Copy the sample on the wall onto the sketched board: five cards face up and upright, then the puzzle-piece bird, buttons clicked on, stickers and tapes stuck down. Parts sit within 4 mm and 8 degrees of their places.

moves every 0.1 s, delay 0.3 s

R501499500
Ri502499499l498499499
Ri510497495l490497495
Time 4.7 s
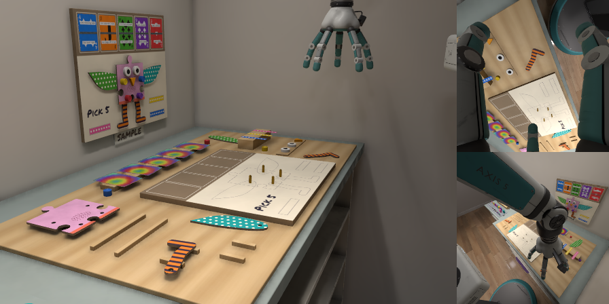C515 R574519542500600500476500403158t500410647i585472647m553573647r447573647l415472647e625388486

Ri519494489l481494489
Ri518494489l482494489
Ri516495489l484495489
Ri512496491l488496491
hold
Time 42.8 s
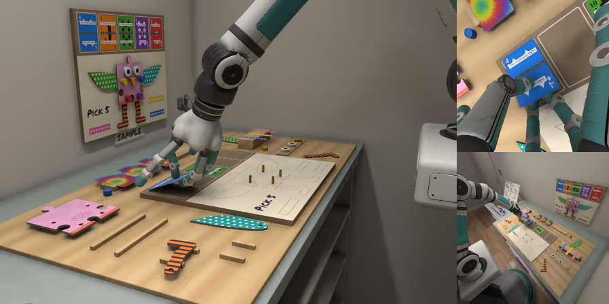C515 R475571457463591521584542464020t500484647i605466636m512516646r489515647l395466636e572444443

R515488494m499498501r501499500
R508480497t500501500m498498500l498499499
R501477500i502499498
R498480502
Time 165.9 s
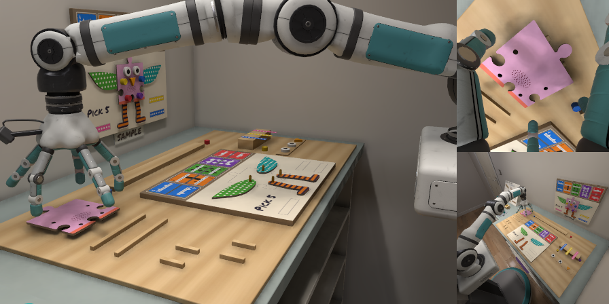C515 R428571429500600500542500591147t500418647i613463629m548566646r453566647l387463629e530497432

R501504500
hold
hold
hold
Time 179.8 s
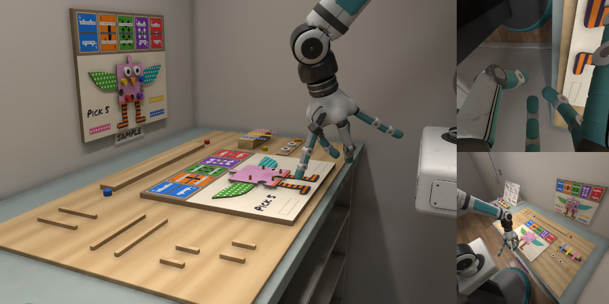C515 R560561471536592516484489598027t500478647i613463629m513517647r487517647l390464632e605431438

R478503548494481505500
R478503548494481505500
R478502549494481505500
R478502549494481505500
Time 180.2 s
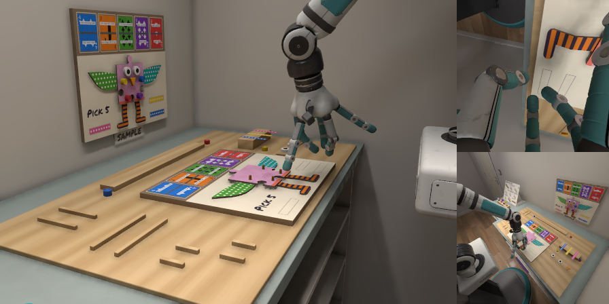C515 R551562489526595515461496592026t500479646i613463629m512517647r488517647l390465632e598433444

R479503548494481505500
R479503548495481506500
R478502548495481506500
R478502548494481505500
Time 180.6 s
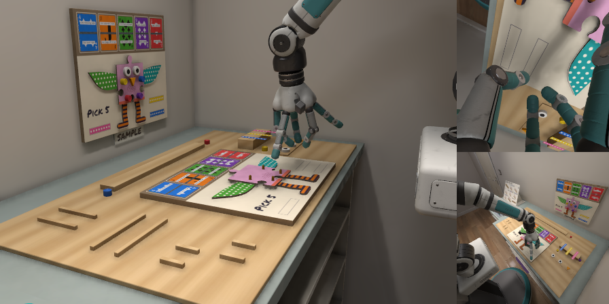C515 R541564511515598511436501577026t500479646i613463629m512517647r488517647l390465632e590437456

R479503547494482505500
R483505540495484505500
R487507531497488504500
R492511518499493502500
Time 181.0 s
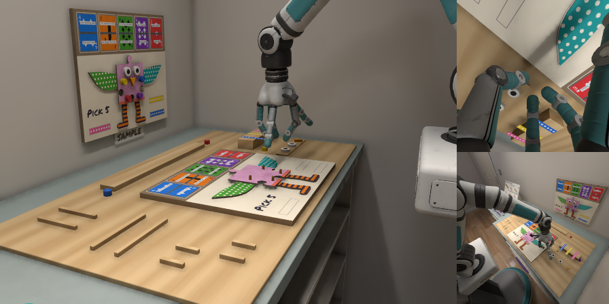C515 R531565532505600504417502556026t500479646i613463629m512517647r488517647l390465632e583445470

R497513506500497501500
R500508500500499501500
hold
hold
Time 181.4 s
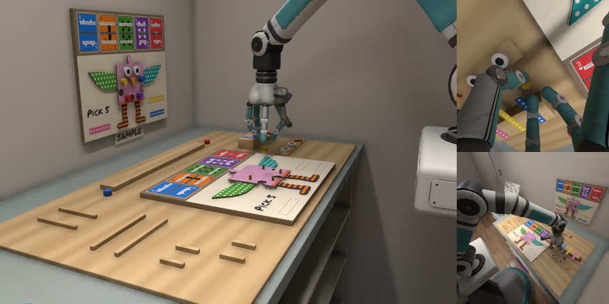C515 R525570544501600500409501542026t500479646i613463629m512517647r488517647l390465632e579452478

hold
hold
hold
hold
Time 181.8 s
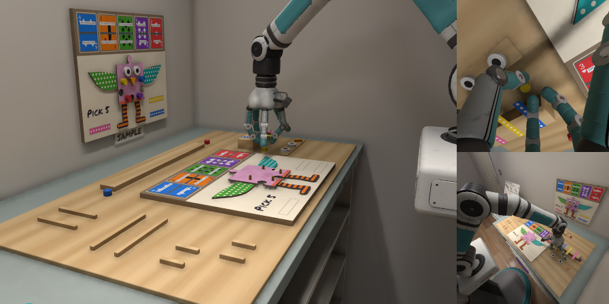C515 R525571544500600500409500542026t500479646i613463629m512517647r488517647l390465632e579452479

hold
R499492499t500499500m501501500r499501500
R497485498499501501500
R490484495497504504500
R481487492495508507500
R469490489492512511500
R461491486489514514500
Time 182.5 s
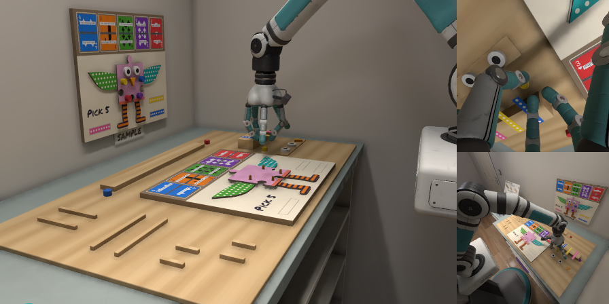C515 R524567543498600498410499543027t500478646i613463629m513517647r487517647l390465632e580450477

R460492485489514515500
R463492485490514514500
R472493488492511511500
R482496493494507508500
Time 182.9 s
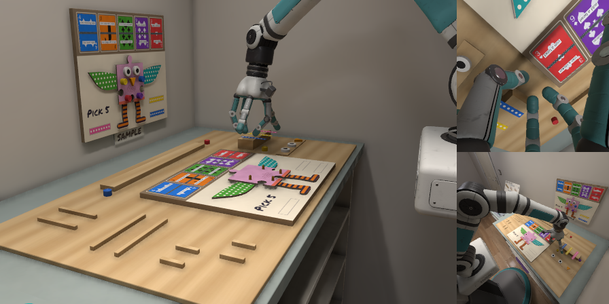C515 R508563538480597487420491560028t500478647i613463629m513518647r487518647l390465632e578452478

R492498497
R498499499499501501500
hold
hold
